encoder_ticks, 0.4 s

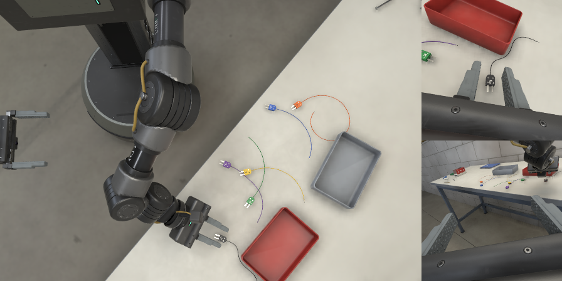R joints 35 41 -27 121 -50 18 -115, 451 -86 1005, 5 100 -7, 100 -5 0, 110. L joints 101 1 -140 62 -80 -18 32, 721 322 904, 45 72 -53, 85 -53 0, 32. Torso joints 656. Camera 665 311 1855, -20 1 -98, 9 100 -1
2451,2516,1745,3430,1484,2258,739,110,3193,2054,458,2749,1139,1841,2415,32,656

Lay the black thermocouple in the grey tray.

2451,2516,1745,3430,1484,2258,739,110,3190,2055,461,2745,1140,1844,2412,33,656
